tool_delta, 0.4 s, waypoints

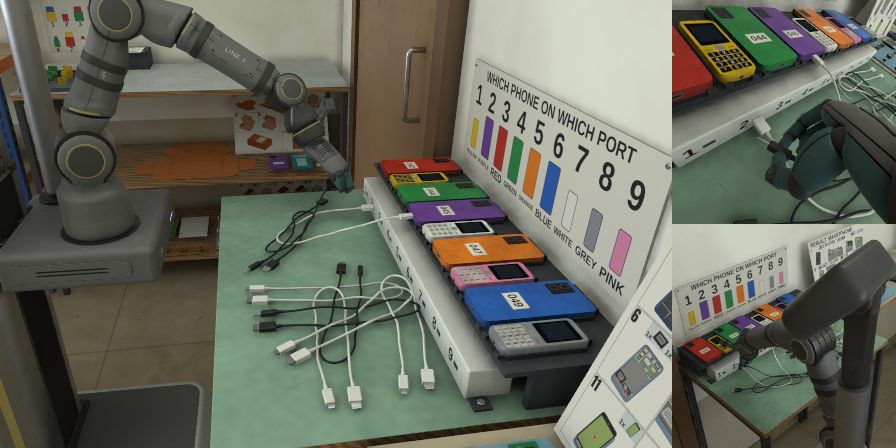R 20 446 999, 23 92 31, 52 15 -84, 1, tips 15 29 90, 16 46 91, 5 38 54. Base. Camera 502, 1 46 89, 100 -1 0

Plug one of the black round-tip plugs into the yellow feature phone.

R501507491483502517499t501503499i501496498m500500500 B500500500
